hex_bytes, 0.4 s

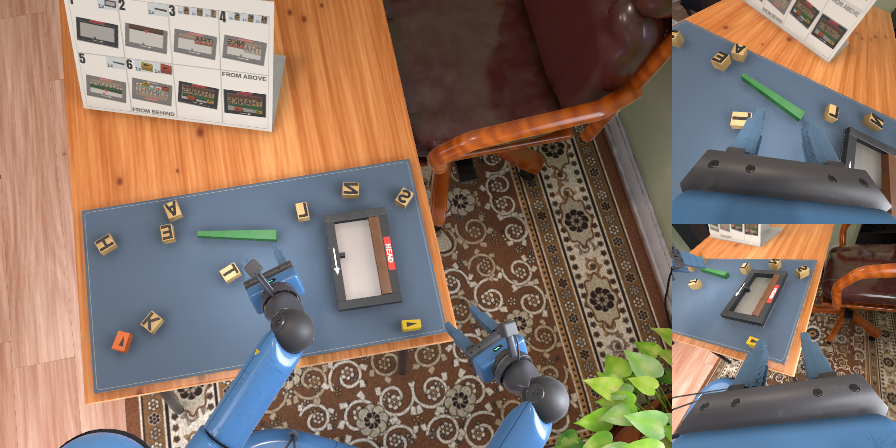R 243 1360 264, -46 57 68, 83 0 56, 46. L -138 1373 389, -31 61 73, 90 -6 43, 52. Base. Camera 2211, 0 95 32, 100 0 0

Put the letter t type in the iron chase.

80080080080080080082283F52E9139857EA79B721800800800
